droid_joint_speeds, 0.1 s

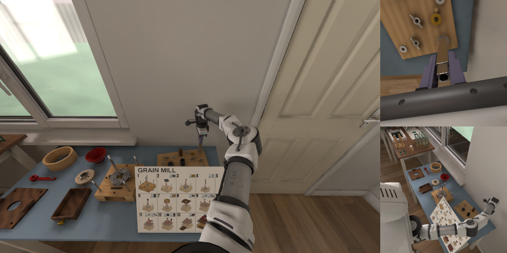R joints 21 98 -113 58 -70 75 -77, 900 67 128, 0 0 -100, 94 34 0, 18. Torso joints 674. Base. Camera 256 16 720, 79 15 -60, 18 -98 0

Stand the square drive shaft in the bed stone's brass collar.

[0.00, 0.16, 0.10, -0.03, 0.08, 0.18, -0.03, 1.00, 0.000, 0.000, 0.000, 0.00]
